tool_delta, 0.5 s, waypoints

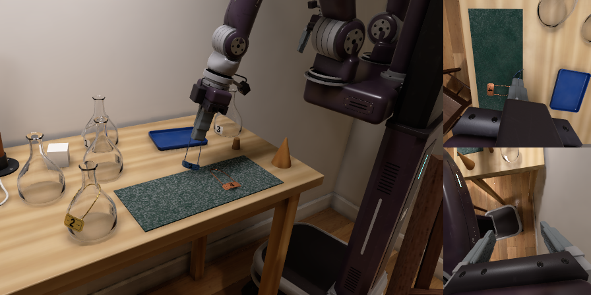R 349 250 1317, -28 91 -31, -67 5 74, 94. L -19 368 788, -24 96 -12, -43 1 90, 0. Base. Camera 477, 4 45 89, 100 -10 0

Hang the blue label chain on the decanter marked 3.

R499500500500500500500 L388610382491489502500 B500500500
